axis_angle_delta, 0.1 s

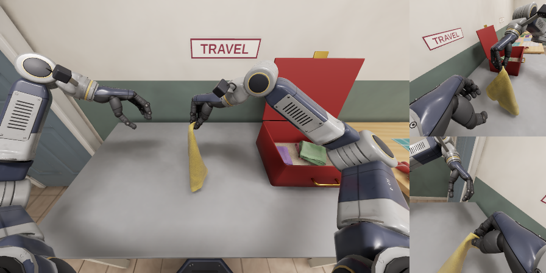R 485 32 1128, -9 34 -93, 69 69 19, 0, tips 16 41 125, 20 53 126, 3 51 125, -13 47 122, -28 49 109. L 490 214 1141, -19 -41 -89, -74 66 -15, 41, tips 15 -19 124, 21 -75 125, 4 -75 125, -13 -75 122, -27 -77 109. Base. Head 0 42. Camera 118 1 1406, 74 0 -67, 0 -100 0

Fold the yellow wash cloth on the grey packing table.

right position: 0.1 -0.6 0.6; rotation: -0.60 -0.66 0.45 6.7; thumb: 0.4 3.6 -1.9; index: -0.2 -2.4 -1.1; middle: 0.1 -0.9 -0.5; ring: 0.0 0.0 0.0; little: 0.0 0.0 0.0
left position: 0.0 0.2 -1.1; rotation: -0.26 0.60 0.76 5.9; gripper: 4.1; thumb: -0.1 0.0 0.0; index: 0.0 0.0 0.0; middle: 0.0 0.0 0.0; ring: 0.0 0.0 0.0; little: 0.0 0.0 0.0
base: 0.0 0.0 0.0
